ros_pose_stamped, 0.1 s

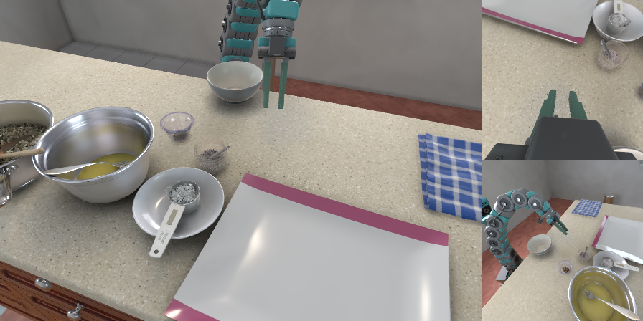R 518 80 993, 58 -9 -81, -19 -98 -2, 22. Camera 1117 -28 1402, -72 4 -70, 6 100 -1
pose: {position: {x: 0.5178, y: 0.0795, z: 0.9928}, orientation: {x: 0.946, y: -0.092, z: 0.310, w: 0.019}}
gripper: {position: 0.0218}

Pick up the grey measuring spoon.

pose: {position: {x: 0.5429, y: 0.0549, z: 0.9972}, orientation: {x: 0.941, y: -0.022, z: 0.319, w: 0.113}}
